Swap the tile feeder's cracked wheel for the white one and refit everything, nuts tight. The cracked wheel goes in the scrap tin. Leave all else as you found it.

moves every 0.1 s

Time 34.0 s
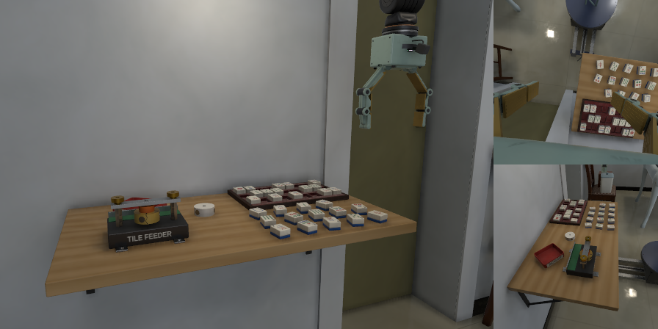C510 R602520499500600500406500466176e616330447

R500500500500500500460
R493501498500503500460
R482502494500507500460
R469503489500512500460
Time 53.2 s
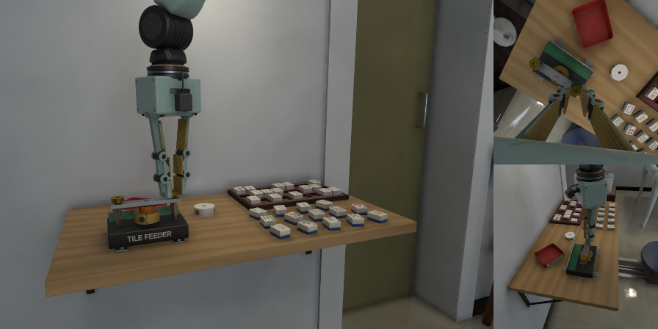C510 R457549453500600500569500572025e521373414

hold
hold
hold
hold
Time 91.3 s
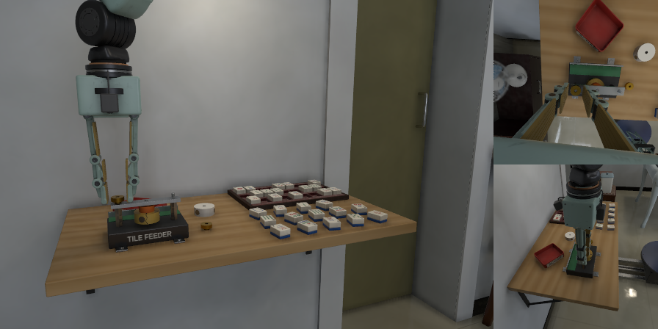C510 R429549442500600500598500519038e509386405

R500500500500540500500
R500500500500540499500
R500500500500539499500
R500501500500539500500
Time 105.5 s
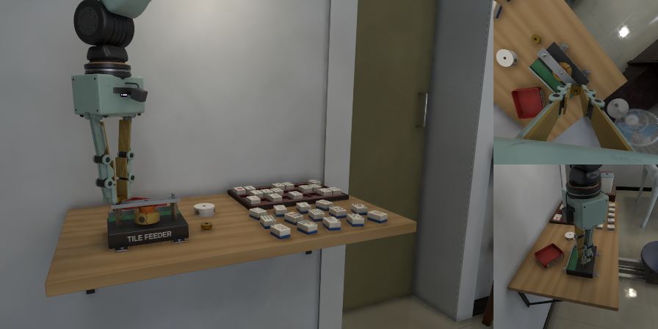C510 R429548443500600500457500410025e509386405

R500500500500460500500
R500500500500460500500
R500500500500460500500
R500500500500461500500
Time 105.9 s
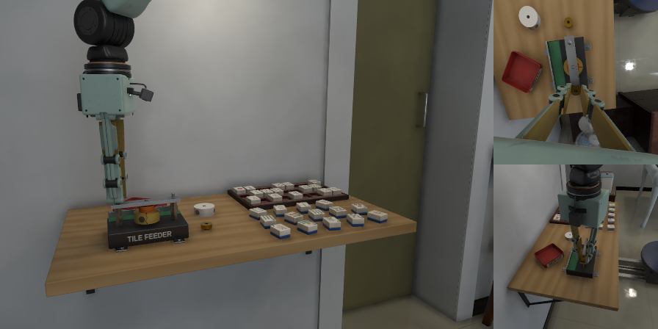C510 R429548442500600500516500401025e509386405

R500500500500461500500
R500500500500460500500
R500500500500460500500
R500500500500461500500
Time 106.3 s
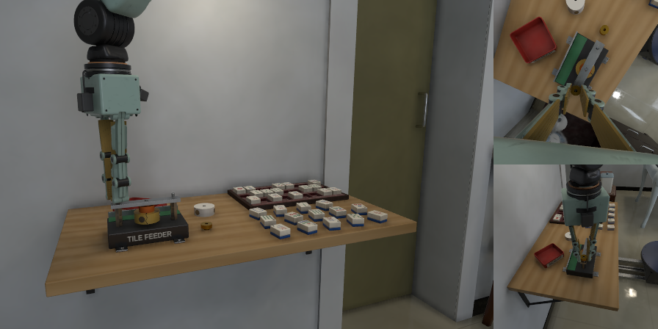C510 R429548442500600500569500428025e509386404

R500500500500461500500
R500500500500461500500
R500500500500460500500
R500500501500460500500
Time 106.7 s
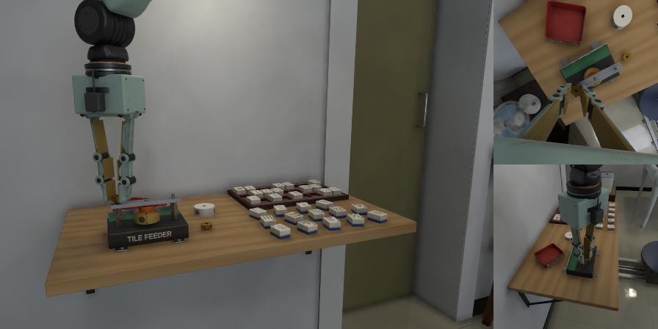C510 R429548442500600500598500480025e509385405

R500500501500461500500
R500500500500461500500
R500500500500460500500
R500500500500460500500
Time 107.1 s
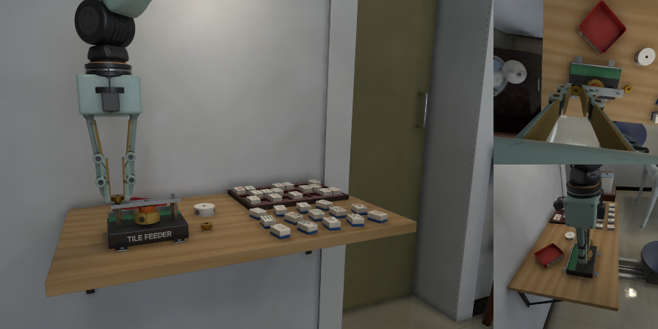C510 R429548442500600500592500539025e509385405

R500500501500461500500
R500500500500461500500
R500500500500469500500
R500500500500485500500
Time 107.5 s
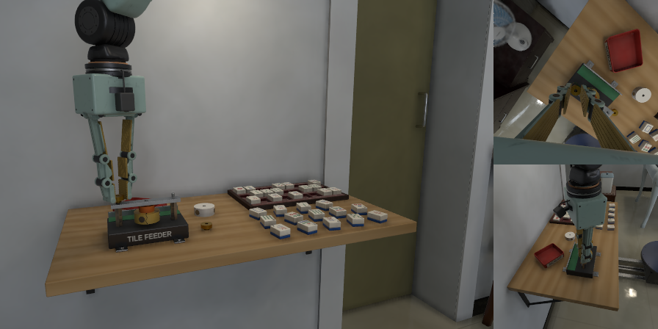C510 R429548442500600500562500578025e509385405

hold
hold
R500500500500500500513
hold
hold
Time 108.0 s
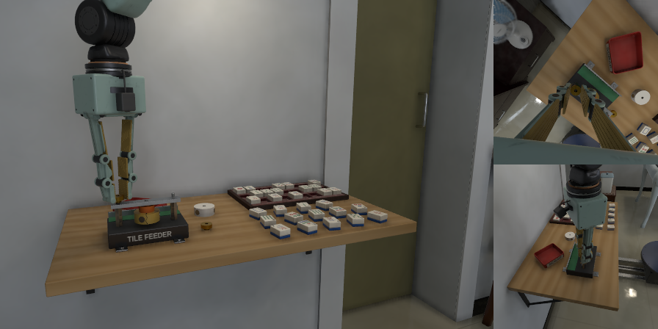C510 R429548442500600500562500579033e509385405

hold
R500500500500503500500
R500500500500517500500
R500500500500532500500
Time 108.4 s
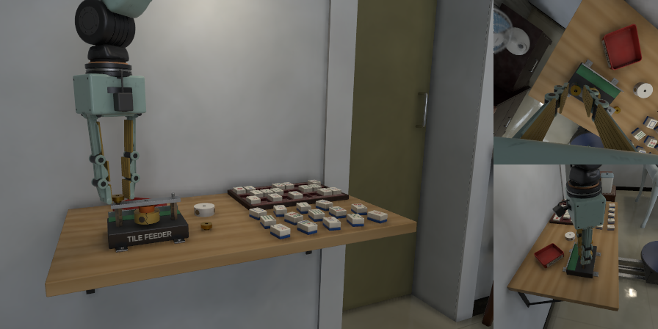C510 R429548442500600500574500567038e509385405

R500500500500539500500
R500500500500540500500
R500500500500539500500
R500500500500540500500
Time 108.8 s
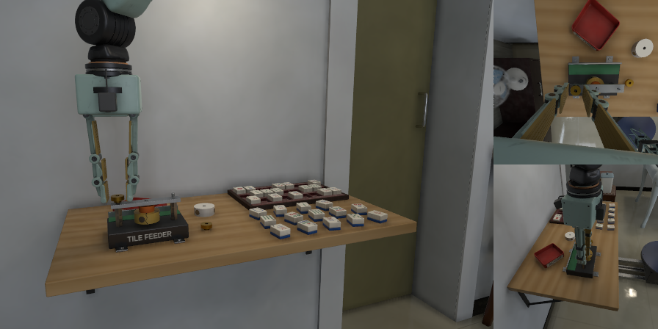C510 R429548442500600500599500513038e509385405

R500500500500540500500
R500500500500539500500
R500500500500539500500
R500500500500540500500
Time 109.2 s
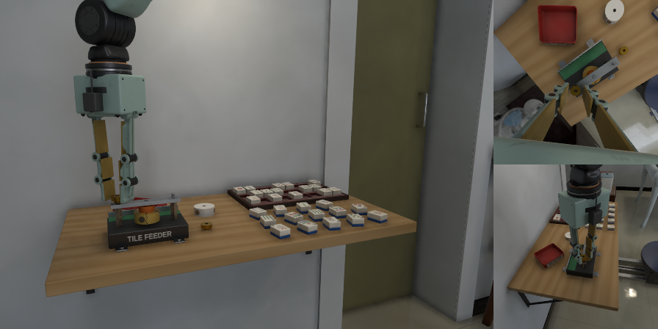C510 R429548443500600500589500454038e509385405

R500500500500540500500
R500500500500539500500
R500500500500539500500
R499500500500539500500
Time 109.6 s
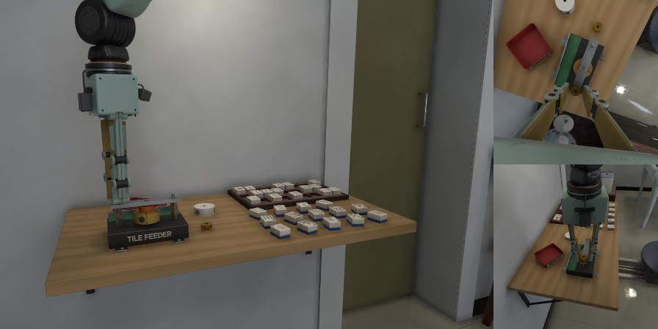C510 R429548443500600500547500412038e509385405

R500500500500540500500
R500500500500540500500
R500500500499539500500
R500500500499539500500
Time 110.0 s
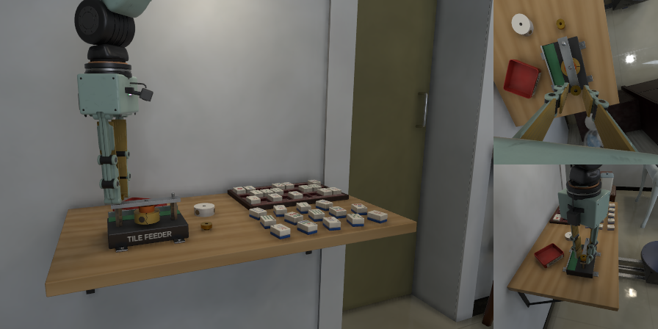C510 R429548443500600500488500401038e509385405

R500501500500539500500
R500500500500539500500
R500500500500540500500
R500500500500540500500
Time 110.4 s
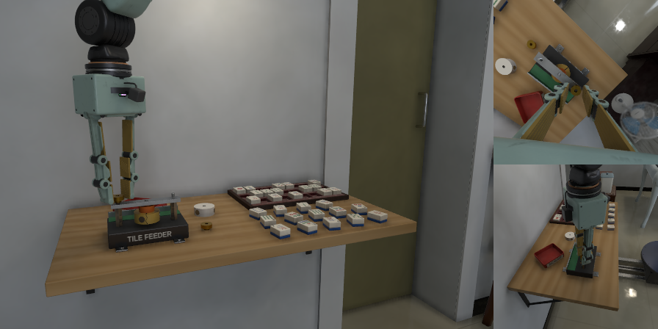C510 R429548443500600500434500425038e509386405

R500500499500540500500
R500500500500539500500
R500500500500539500500
R500500500500539500500
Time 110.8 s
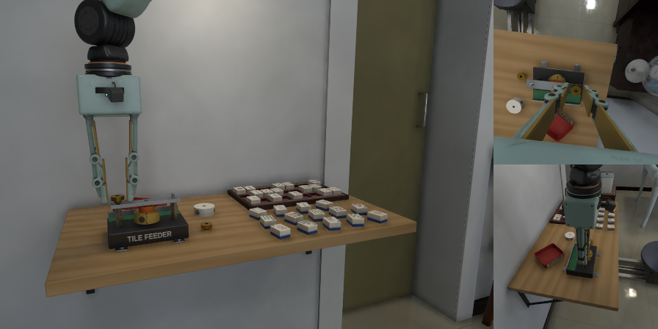C510 R429548442500600500403500475038e509385405

R500500500500540500500
R500500500500540500500
R500500500500540500500
R500500500500539500500
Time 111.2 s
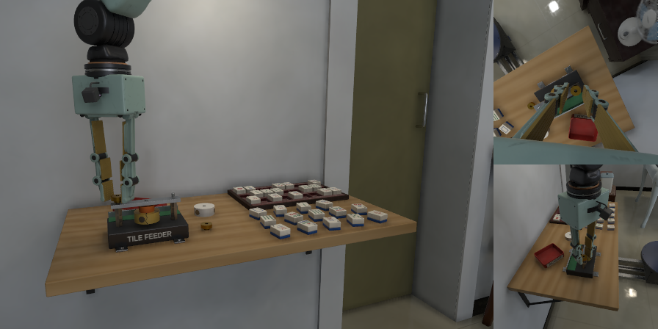C510 R429548442500600500406500535038e509386404

R500500500500538500481
R500500500500526500500
R500500500500510500500
hold
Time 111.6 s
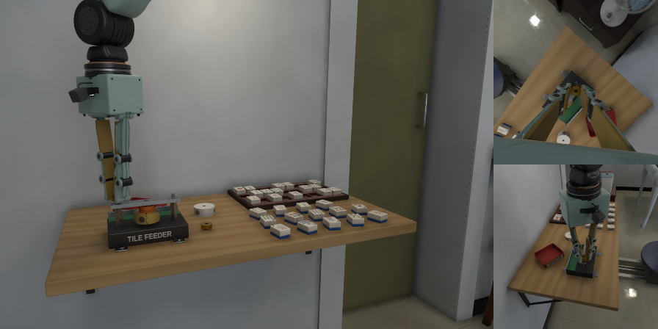C510 R429548442500600500422500562025e509386404

hold
hold
R500500500500499500493
R500500500500486500504
R500500500500470500500
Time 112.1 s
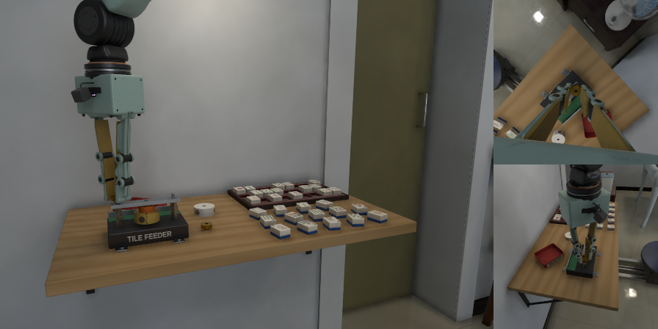C510 R429548442500600500413500550025e509386404

R500500500500462500500
R500500500500461500500
R500500500500461500500
R500500500500460500500
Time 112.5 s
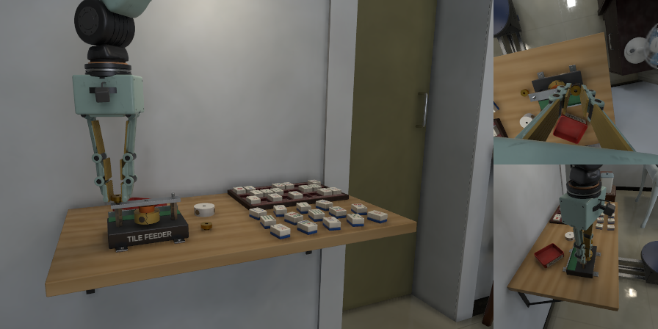C510 R429548442500600500400500492025e509385405

R500500500500460500500
R500500500500461500500
R500500500500461500500
R500500500500460500500
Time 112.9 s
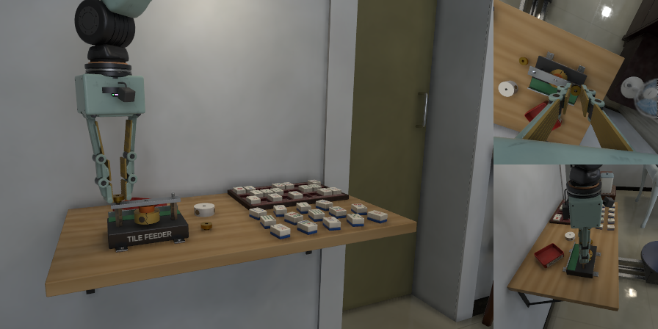C510 R429548442500600500423500437025e509385405

R500500500500460500500
R500500500500461500500
R500500500500461500500
R500500500500461500500
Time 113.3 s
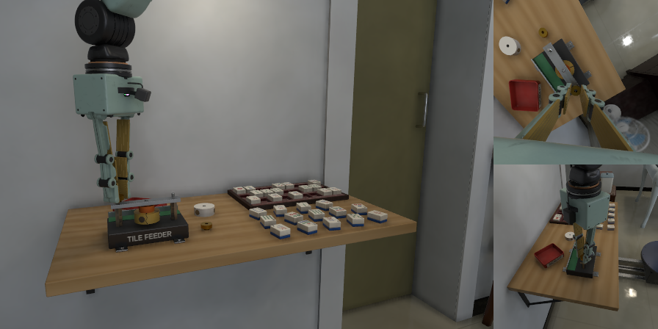C510 R429548442500600500472500404025e509385405

R500500500500460500500
R500500500500460500500
R500500500500460500500
R500500500500461500500
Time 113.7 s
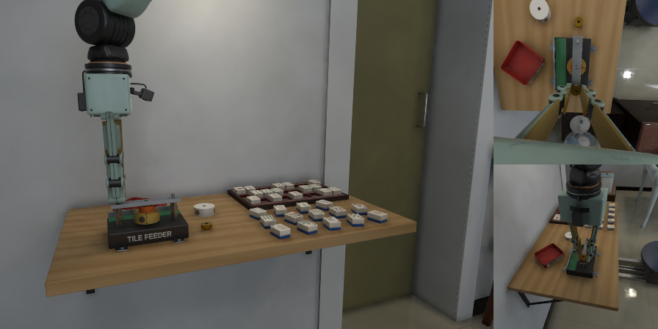C510 R429548442500600500532500405025e509386405

R500500500500461500500
R500500500500460500500
R500500500500460500500
R500500500500461500500
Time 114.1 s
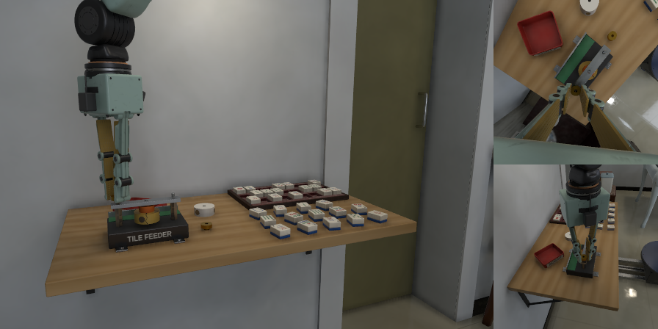C510 R429548442500600500580500440025e509386405

R500500500500461500500
R500500500500460500500
R500500500500460500500
R500500500500461500500
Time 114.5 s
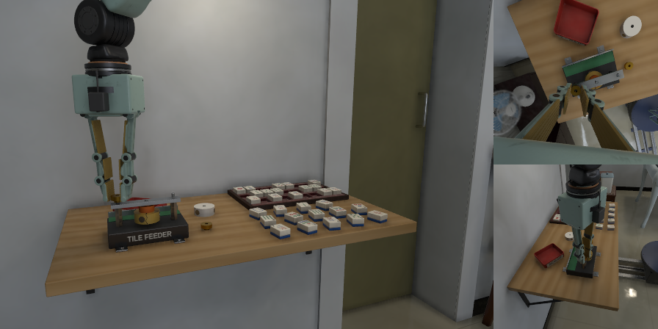C510 R429548442500600500600500496025e509386405

R500500500500461500500
R500500500500460500500
R500500500500460500500
R500500500500461500500
